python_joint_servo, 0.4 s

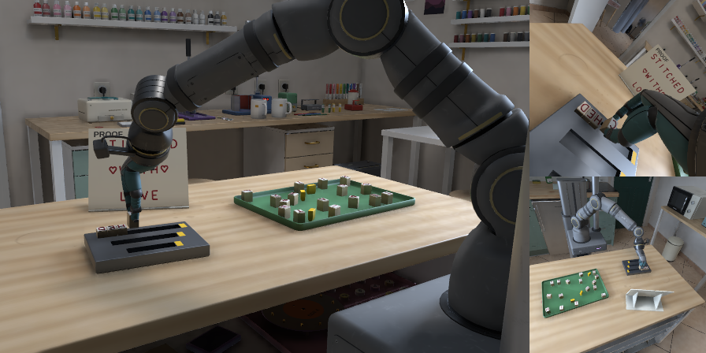R joints -34 37 5 80 -42 42 73, 545 294 54, 0 4 -100, 99 -14 -1, 7, tips 13 25 104, 13 52 105, 6 37 53. Torso joints 445. Base. Camera -261 568 307, 81 -54 -22, -55 -83 1
arm.servo_j([-0.595, 0.650, 0.082, 1.398, -0.737, 0.730, 1.273])
arm.gripper.move(0.007)
arm.move_thumb(0.013, 0.025, 0.104)
arm.move_index(0.013, 0.052, 0.105)
arm.move_middle(0.006, 0.037, 0.053)
torso.move(0.445)
base.move(0.000, 0.000, 0.000)

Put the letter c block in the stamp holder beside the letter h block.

arm.servo_j([-0.605, 0.668, 0.071, 1.404, -0.749, 0.710, 1.296])
arm.gripper.move(0.000)
arm.move_thumb(0.014, 0.038, 0.100)
arm.move_index(0.015, 0.040, 0.101)
